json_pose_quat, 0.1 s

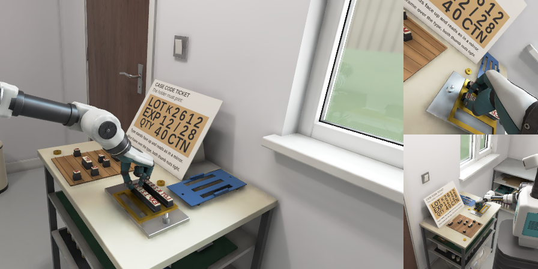R 364 -629 41, 0 0 -100, 94 -34 0, 4, tips 16 33 123, 16 60 125, 7 45 62, -10 43 56, -22 42 51. Base. Camera -184 -1095 458, 85 42 -33, 48 -87 11
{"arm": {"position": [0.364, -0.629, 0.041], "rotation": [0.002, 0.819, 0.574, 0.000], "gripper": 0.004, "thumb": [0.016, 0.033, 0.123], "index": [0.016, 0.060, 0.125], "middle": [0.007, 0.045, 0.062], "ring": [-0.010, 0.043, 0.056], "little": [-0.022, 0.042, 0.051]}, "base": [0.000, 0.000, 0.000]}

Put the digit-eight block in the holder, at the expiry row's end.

{"arm": {"position": [0.364, -0.630, 0.041], "rotation": [0.001, 0.819, 0.574, 0.000], "gripper": 0.000, "thumb": [0.016, 0.041, 0.121], "index": [0.016, 0.053, 0.123], "middle": [0.007, 0.044, 0.063], "little": [-0.021, 0.041, 0.051]}}
